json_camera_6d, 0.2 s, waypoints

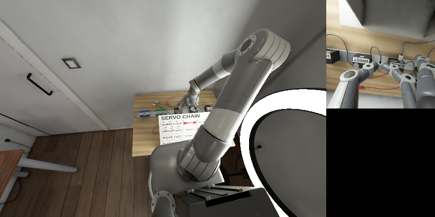R 206 -4 977, -1 52 85, -98 16 -11, 7, tips 0 -17 176, 30 99 175, 0 13 178, -30 94 176. Base. Camera 940, 0 -53 -85
{"arm": {"position": [0.206, -0.004, 0.977], "rotation": [0.198, 0.837, -0.510, -0.980, 0.164, -0.111], "gripper": 0.007, "thumb": [0.000, -0.017, 0.176], "index": [0.030, 0.099, 0.175], "middle": [0.000, 0.013, 0.178], "ring": [-0.030, 0.094, 0.176]}, "base": [0.000, 0.000, 0.000]}

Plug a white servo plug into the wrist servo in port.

{"arm": {"position": [0.246, 0.012, 0.984], "rotation": [0.103, 0.849, -0.517, -0.995, 0.084, -0.061], "gripper": 0.000, "thumb": [0.000, 0.002, 0.167], "index": [0.030, 0.099, 0.175], "middle": [0.000, -0.016, 0.163], "ring": [-0.030, 0.094, 0.176]}, "base": [0.000, 0.000, 0.000]}
